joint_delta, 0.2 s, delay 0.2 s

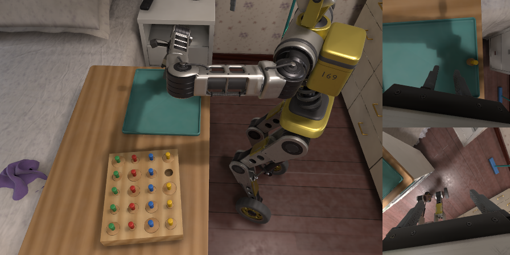R joints -25 132 31 114 124 -74 40, 379 -270 249, 0 0 -100, 0 -100 0, 110. L joints 96 36 -104 101 -105 73 -105, 507 142 113, 30 3 -95, 11 -99 0, 36. Torso joints 413. Base. Camera 13 878 923, 28 -53 -80, -89 -46 -1

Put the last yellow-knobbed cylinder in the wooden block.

R500500500500500501500500 L459347519316521459361500 B500500500
